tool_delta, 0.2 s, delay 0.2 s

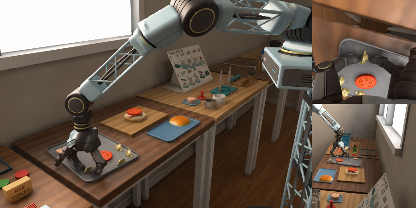R -254 597 852, 0 100 0, -88 0 48, 27, tips 0 -26 157, 30 124 157, 0 24 160, -30 122 159. Base. Camera 606, 0 36 93, 100 0 0

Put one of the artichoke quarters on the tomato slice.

R500500500500500500490t500505500i500501500m500494500r500503497 B500500500
